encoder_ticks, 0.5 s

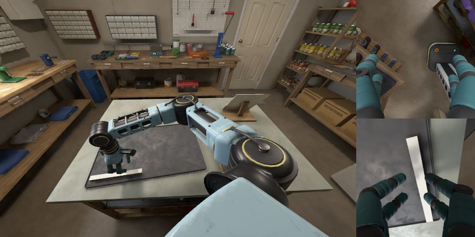R joints 79 28 -92 91 81 -83 -66, 478 -79 80, -2 0 -100, -64 77 1, 28, tips 19 -22 131, 19 22 131, -19 22 131, -19 -22 131. L joints 71 82 -46 108 -84 115 -64, 393 412 303, 0 0 -100, 0 -100 0, 112, tips 19 66 131, 19 -66 131, -19 -66 131, -19 66 131. Torso joints 725. Base. Head -47 42. Camera 111 -60 612, 50 -55 -67, -73 -68 0
2949,2364,999,3082,2969,1102,1298,28,19,-22,131,19,22,131,-19,22,131,-19,-22,131,2861,2982,1525,3272,1087,3358,1317,112,19,66,131,19,-66,131,-19,-66,131,-19,66,131,725,0,0,2048,1510,2526

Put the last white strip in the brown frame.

2932,2250,972,2947,2954,1146,1151,28,19,-21,131,19,21,131,-19,21,131,-19,-21,130,2860,2983,1525,3274,1088,3357,1318,112,19,66,131,19,-66,131,-19,-66,131,-19,66,131,725,0,0,2048,1511,2526
